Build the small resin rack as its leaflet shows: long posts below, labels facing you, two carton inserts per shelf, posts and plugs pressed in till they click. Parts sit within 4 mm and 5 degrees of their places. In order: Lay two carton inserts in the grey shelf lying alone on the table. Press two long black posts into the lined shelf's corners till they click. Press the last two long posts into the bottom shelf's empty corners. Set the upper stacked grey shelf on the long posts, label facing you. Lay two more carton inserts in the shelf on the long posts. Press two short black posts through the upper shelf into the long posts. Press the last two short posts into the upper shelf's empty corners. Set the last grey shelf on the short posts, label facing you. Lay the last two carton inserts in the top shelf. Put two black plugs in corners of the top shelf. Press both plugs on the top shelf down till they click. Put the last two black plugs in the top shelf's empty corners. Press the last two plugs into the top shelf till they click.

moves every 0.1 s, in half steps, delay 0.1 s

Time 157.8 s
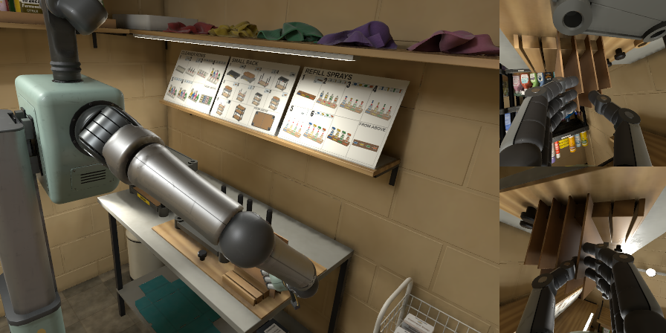C521 R530677478476553581412524458001t500490645i523509647m500509647r477509647e502582383 L497668523580552471546477586016t500518645i523485646m500484647r477484647e381599583

R497464501499496502500t500516492r500490496
R497458501496490504500
R498472504489480508500i500493497
R499486506487472512500
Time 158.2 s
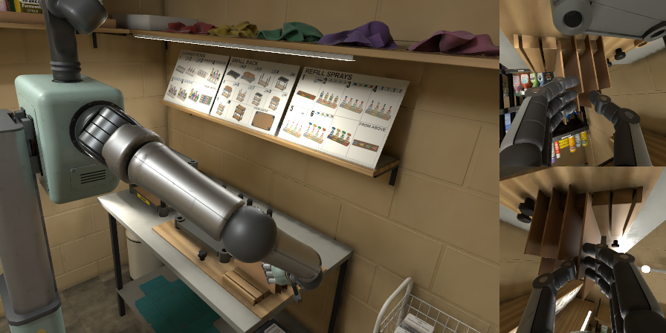C521 R529671478469554578415521452000t500491645i523509646m500509647r477509647e503579383 L497668522580552471546477586016t500518645i523485646m500484647r477484647e381599583

R500490509487470513500
R500490509485470512500 Lr500499500
R499488506484470514500
R497478505487470513500t500514494m500490496
